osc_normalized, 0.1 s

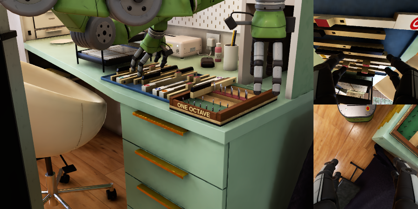R 553 94 176, 0 0 -100, 0 100 0, 126, tips 18 -74 147, 18 74 147, -18 74 147, -18 -74 147. L 176 601 65, -30 36 -88, -60 -79 -12, 98, tips 18 57 146, 18 -57 147, -18 -57 146, -18 57 146. Base. Camera 472 -701 407, -19 92 -35, 98 19 -3

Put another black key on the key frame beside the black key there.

[0.000, 0.000, 0.000, 0.000, 0.000, 0.000, -1.00, 0.000, 0.000, 0.000, 0.000, 0.000, 0.000, 0.000, 0.000, 0.000, 0.000, 0.000, 0.000, -0.002, -0.001, -0.034, 0.000, 0.000, 0.000, -0.56, 0.000, 0.000, 0.000, 0.000, 0.000, 0.000, 0.000, 0.000, 0.000, 0.000, 0.000, 0.000, 0.000, 0.000, 0.000]
